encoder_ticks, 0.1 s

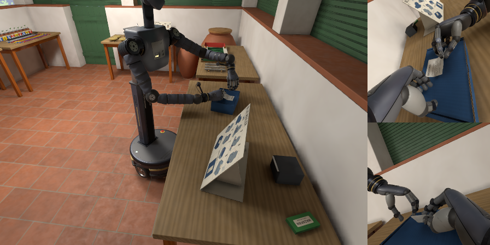R joints 25 0 -43 69 122 -15 -48, 562 178 123, 6 95 -30, 89 8 44, 0, tips 14 40 124, 23 50 125, 6 51 125, -10 43 56, -22 42 51. L joints 38 51 -37 88 76 -63 -28, 572 292 116, 0 0 -100, -69 72 0, 31, tips 15 -24 124, 21 -70 125, 4 -70 125, -12 -70 122, -27 -73 109. Torso joints 749. Base. Camera 1080 -1087 780, -46 68 -57, 82 57 0
2329,2048,1562,2828,3434,1872,1504,0,14,40,124,23,50,125,6,51,125,-10,43,56,-22,42,51,2479,2624,1628,3052,2915,1331,1727,31,15,-24,124,21,-70,125,4,-70,125,-12,-70,122,-27,-73,109,749,0,0,2048

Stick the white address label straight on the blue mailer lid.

2329,2049,1560,2832,3433,1874,1506,0,15,52,119,21,44,122,6,46,122,-10,43,56,-22,42,51,2556,2528,1595,2949,2913,1293,1648,31,15,-24,124,21,-70,125,4,-70,125,-12,-70,122,-27,-73,109,749,0,0,2048
